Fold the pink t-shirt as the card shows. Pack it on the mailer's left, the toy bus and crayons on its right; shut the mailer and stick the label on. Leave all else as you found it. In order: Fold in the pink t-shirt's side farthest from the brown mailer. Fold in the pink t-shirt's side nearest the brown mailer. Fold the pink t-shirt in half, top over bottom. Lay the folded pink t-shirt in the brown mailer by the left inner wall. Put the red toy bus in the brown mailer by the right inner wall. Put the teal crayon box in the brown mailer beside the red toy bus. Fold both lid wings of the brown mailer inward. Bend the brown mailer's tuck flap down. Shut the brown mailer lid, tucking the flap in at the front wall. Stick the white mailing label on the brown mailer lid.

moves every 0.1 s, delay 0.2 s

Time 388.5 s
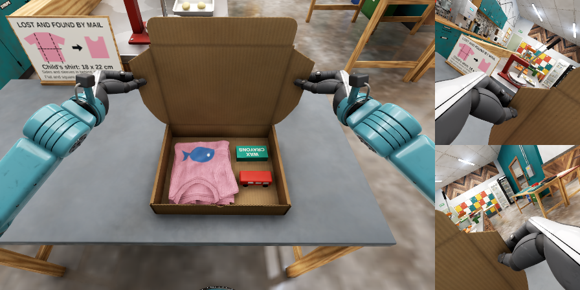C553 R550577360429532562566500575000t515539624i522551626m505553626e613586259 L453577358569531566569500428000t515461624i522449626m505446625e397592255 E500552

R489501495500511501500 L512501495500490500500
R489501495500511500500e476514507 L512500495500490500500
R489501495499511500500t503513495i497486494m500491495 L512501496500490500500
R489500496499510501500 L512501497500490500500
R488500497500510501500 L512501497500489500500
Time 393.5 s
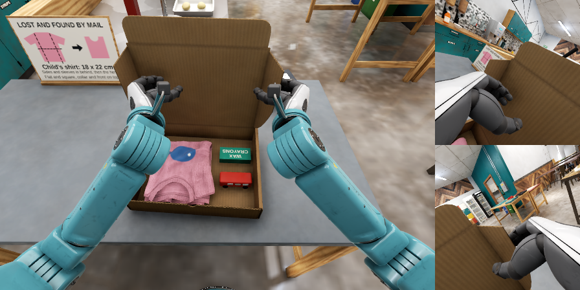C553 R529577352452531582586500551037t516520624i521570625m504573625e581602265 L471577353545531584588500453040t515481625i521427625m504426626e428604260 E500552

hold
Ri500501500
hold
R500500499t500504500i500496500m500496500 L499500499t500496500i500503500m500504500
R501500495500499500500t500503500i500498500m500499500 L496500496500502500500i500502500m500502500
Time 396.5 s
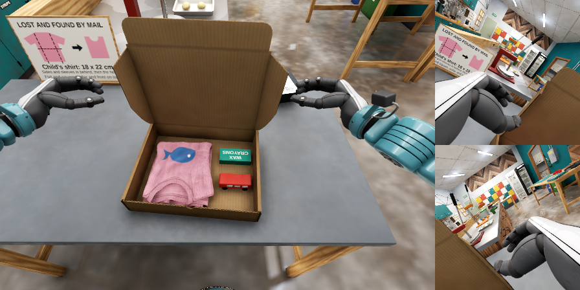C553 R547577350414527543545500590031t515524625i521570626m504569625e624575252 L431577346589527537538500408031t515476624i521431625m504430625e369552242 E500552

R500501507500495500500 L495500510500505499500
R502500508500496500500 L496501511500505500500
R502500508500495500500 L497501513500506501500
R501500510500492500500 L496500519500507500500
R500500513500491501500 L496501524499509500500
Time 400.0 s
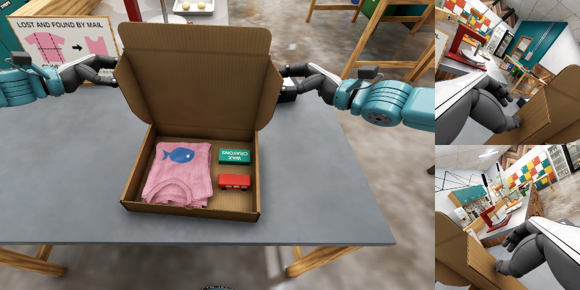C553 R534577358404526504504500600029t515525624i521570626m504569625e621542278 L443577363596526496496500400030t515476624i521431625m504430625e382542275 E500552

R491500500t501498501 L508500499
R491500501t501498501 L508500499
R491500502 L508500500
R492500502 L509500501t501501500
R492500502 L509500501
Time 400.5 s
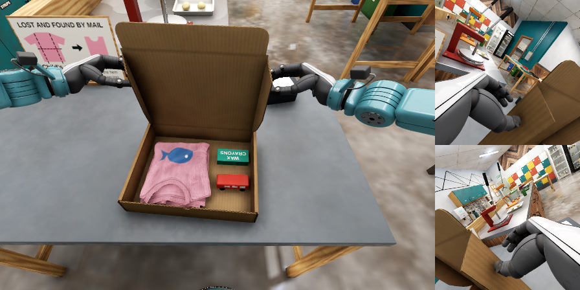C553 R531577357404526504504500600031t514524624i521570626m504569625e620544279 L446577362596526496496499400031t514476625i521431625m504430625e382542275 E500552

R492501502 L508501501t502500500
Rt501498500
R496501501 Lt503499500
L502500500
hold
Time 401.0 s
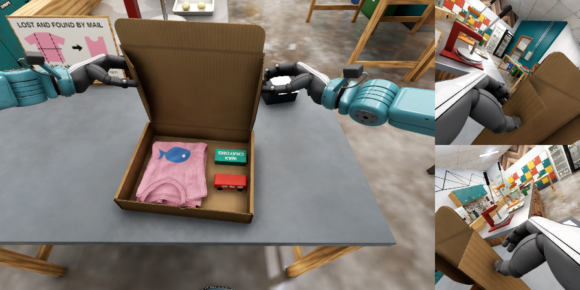C553 R528577358404526504504500600030t515524625i521570626m504569625e619546280 L449577363596526496496499400032t514477625i521431625m504430625e383542276 E500552

hold
Rt500498500
hold
hold
R501500499 L498500500t503499500
R505500497t500498501 L493500500
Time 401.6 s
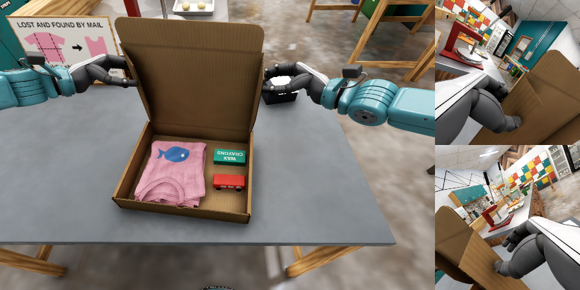C553 R528577358404526504504500600031t515524624i521570626m504569625e619546280 L449577363596526496496500400031t515477624i521431625m504430625e383542276 E500552

R507500496 L490500501
R507501495 L491500502
R505501495 L492500504
R504500495 L493500506t501498500
R502500496 L494500507t500497500
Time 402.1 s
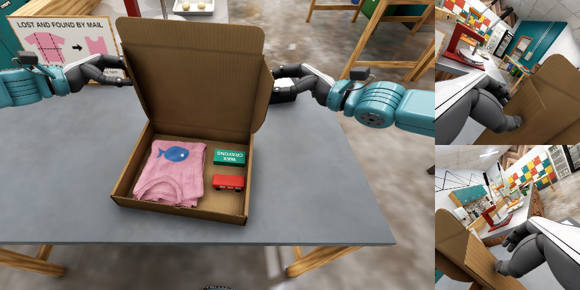C553 R531577356404526504504500600031t515524625i521570626m504569625e620545278 L445577363596526496496500400032t517477625i521431625m504429625e383542276 E500552

R500500497 L496500507
R496500498t500498500 L499501505t499498500
R493500498 L501501503
R491500499 L502500501
R490500499
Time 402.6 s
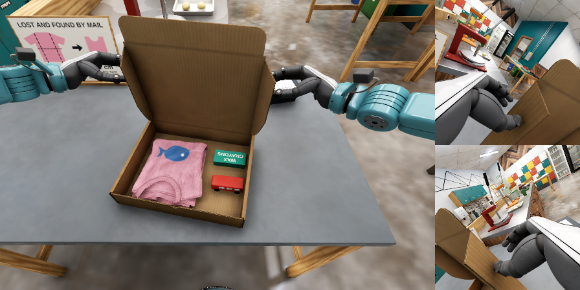C553 R531577355404526504504500600032t515523625i521570626m504569625e622546277 L443577366596526496496499400030t516475625i521431625m504430625e384542278 E500552

R490500500 Lt499500499
R490500500
R491500501t500501500
R492500501 Lt499501500
R492500502
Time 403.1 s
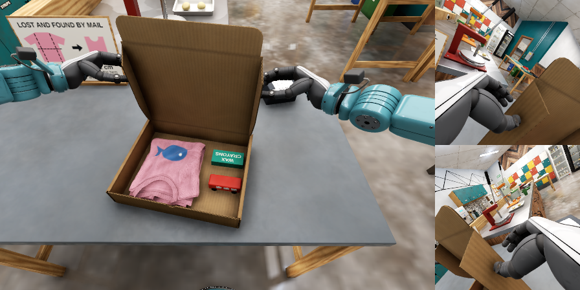C553 R527577354404526504504500600033t515522624i521570626m504569625e621551277 L443577366596526496496499400030t515475624i521431625m504430625e385542278 E500552

R491500503t501501500 Lt500502501
R491501504
R492501504t501501500 Lt501502501
R493500504t501501500
R493500503
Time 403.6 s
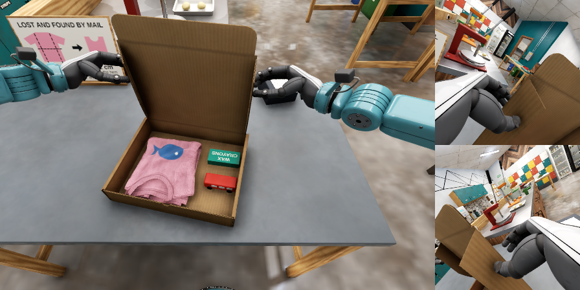C553 R523577355404526504504500600032t515523624i521570626m504569625e619554278 L443577366596526496496499400031t514476624i521431625m504430625e385542278 E500552

Rt501502500 Lt502500500
R497500502
hold
Lm501501500
Lt502500500
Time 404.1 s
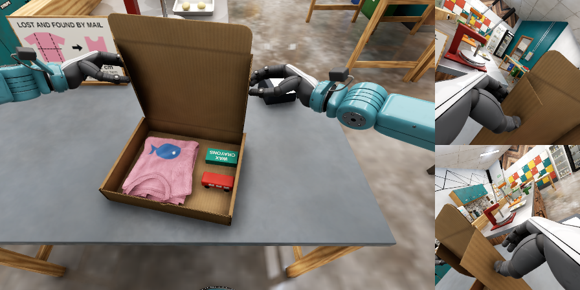C553 R522577356404526504504500600031t515524624i521570626m504569625e617556279 L443577366596526496496500400032t514477624i521431625m504429625e385542278 E500552

R500501501 L498500499
R502500501 L495500497m500502500
R503500502 L492500497t502500500
R503500503 L492500499
R503500503 L492500500t502499500
R503500502t500499501 L493500500t502498500
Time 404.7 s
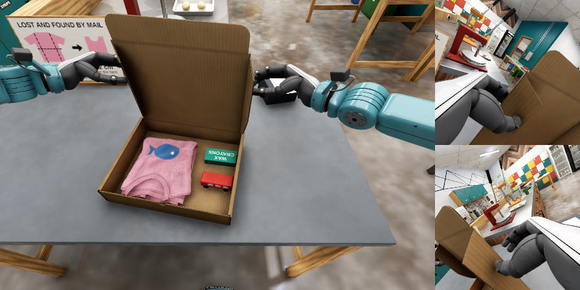C553 R522577356404526504504500600030t515525624i521570626m504569625e617555279 L441577365596526496496500400032t515477624i521430625m505430626e384542277 E500552

R504500501 L492500501t502497500
R507500501 L491500502500500500500m499502499
R509500499t500499500 L491500503t501496500
R509500497 L493500505
R507500494 L495500507
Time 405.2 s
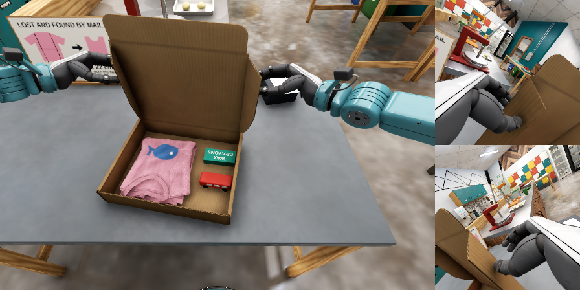C553 R525577357404526504504500600030t515524625i521570626m504569625e618552279 L437577366596526496495500400032t516477625i521430625m504430626e384542277 E500552

R505500492 L497501511m500499500
R502501491 L500500512
R499500492 L503500511t499500500
R496500495t499499499 L505500508
R495500497 L506500506
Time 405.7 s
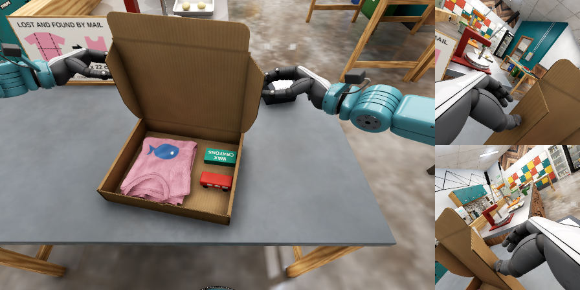C553 R528577354404526504504500600030t515525625i521570626m504569625e621551276 L434577370596526495495500400029t517475625i521430625m504431625e387543281 E500552

R496500499 L505500503t499501500
Rt500498500 L503500501
hold
Lt500502500
Rt501499501 Lt500502500
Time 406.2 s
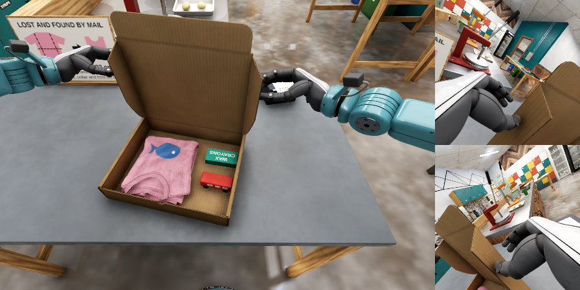C553 R526577352404526504504500600031t514524624i521570626m504569625e621554275 L436577373596526495495500400030t515475624i521430625m504430625e390544283 E500552

R501500501t501495501i500503500m500504501 L499501502t500506500i500496500m501496500
R505500502 L496501506
R509500503t501495500m500503500 L493500506t500505500i500497500
R509500502t501497500 L491500502t500503500
R506500501t501500500 L491500496t500501500
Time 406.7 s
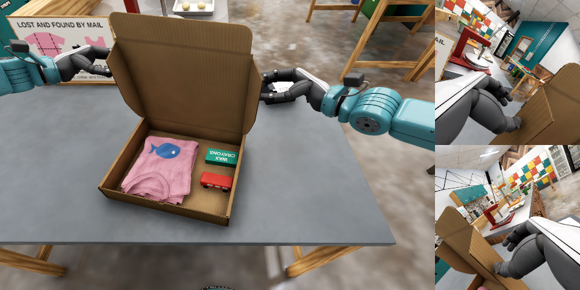C553 R527577353404526504504500600037t515521625i521572626m504572626e621553275 L435577374596526495495500400037t515479624i521428625m504427625e391545284 E500552

Rt500502500 L493500491t500499500
R500500500 L496499490t500498500
R498500499 L500499491
R497500499 L503500492
R496500500 L505500495
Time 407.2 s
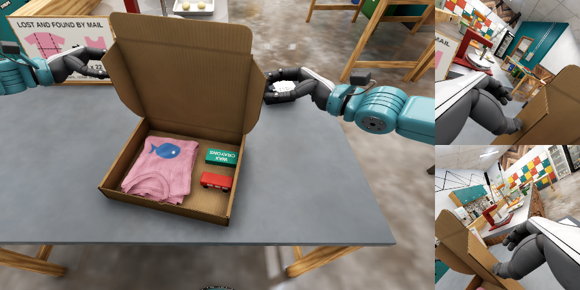C553 R530577353404526504504500600038t516520625i521573626m504573625e622549276 L432577371596526496496500400039t515481624i521427625m505426625e389544282 E500552

R494500500 L506500497
R492500499 L506500499
R491500498 L506500499
R491500498 L505500499
R491500499 L504500499
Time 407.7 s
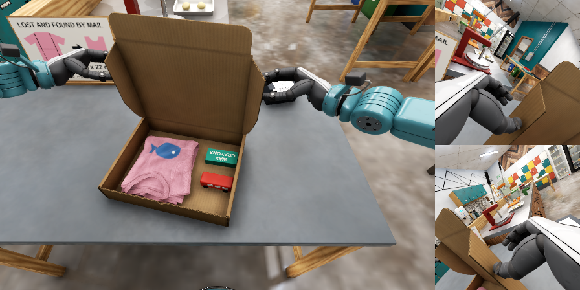C553 R527577353404526504504500600038t515520624i521573626m504573625e621553275 L434577369596526496495500400038t515479624i521427625m505426625e386543280 E500552

R491500499e495518498 L505500499
R491500499 L505500499t501501500
R491500500 L505500499
R491500501 L505500500
R491500502 L505500500
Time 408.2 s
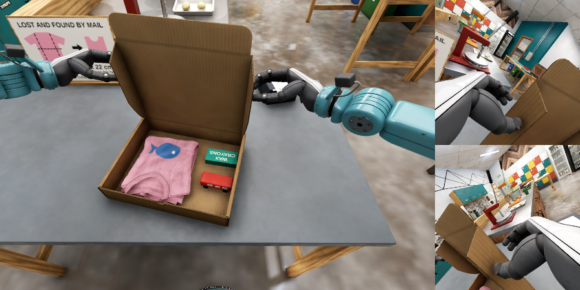C553 R523577352404526504504500600038t515520624i521573626m504573625e619560275 L437577369596526495495500400038t515480624i521427625m505426625e386543279 E500552

R492500502 L506500499
R493500503t501501500 L505500499
R493500503 L505500500
R493500504 L505501501
R493501504 L506501501t502501500
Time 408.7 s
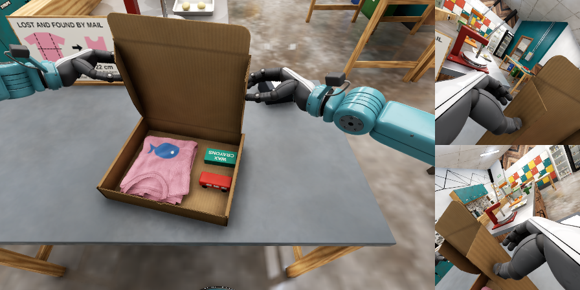C553 R519577352404526504504500600038t514520624i521573626m504573625e616564276 L439577368596526495495500400038t515480624i521427625m505426625e386543279 E500552

R494501504t502501500 L505501501
R495501503 L504500501t501500501
R497500502 Lt501500501
Rt501501500
hold
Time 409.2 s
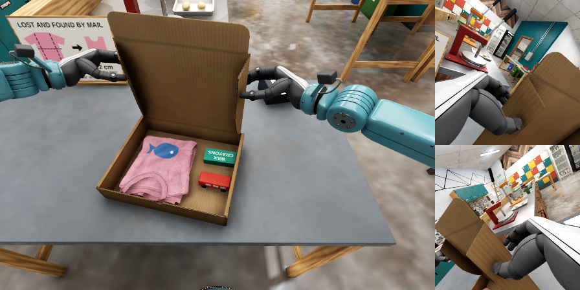C553 R516577354404526504504500600038t515520624i521573626m504573625e614565278 L441577369596526495495500400039t515480624i521427625m505426625e387543280 E500552

hold
R497500500 L501501499
R496500500 Lt501500500
R494500500 L502501500
R494500501
R494500503 L503500501t501500499
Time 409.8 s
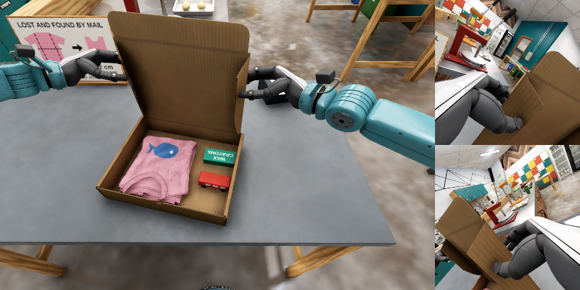C553 R516577354404526504504500600037t515521624i521573626m504573625e613566278 L441577369596526495495500400038t515480625i521427625m505426625e386543280 E500552

R494500504 L503500501
R494500504 L503500501
R495500504 L503501502
hold
Rt501500500 Lt500501501
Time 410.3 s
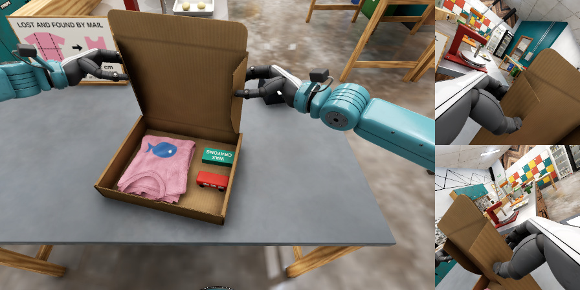C553 R513577355404526504504500600037t515521624i521573626m504573625e611567280 L442577369596526495495500400038t515479624i521427625m505426625e387543280 E500552

Rt501500500
Rt500499500
R498501501i500497500m500497500 Lt500501500i500503500m500502500
R497501501i500491500m500492500 L502500499i500509500m500508500
R496500501t500502500i500499500m501500500 L503500499t500499500i500506500m500506500
R496500501t500507499i500498499m500501499 L504501499t501492499i500502499m500499500
R496500501 L505501498t501490499
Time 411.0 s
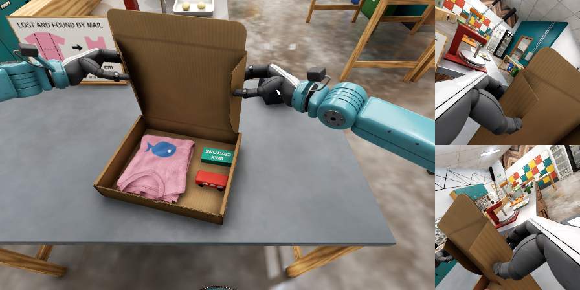C553 R512577356404526504504500600035t515519624i521570626m504570625e611567280 L442577369596526496495500400037t515481624i521429626m505428625e387543280 E500552

R496501501 L505500498t501487498i500503499m500500499
R496501502 L504500499t501491499i499507499m500504499
R496500502 L503500500i499508499m500506499
R497500501 L503501500t501494499i499509498m500506499
L503500499t501492498i500509498m500505499
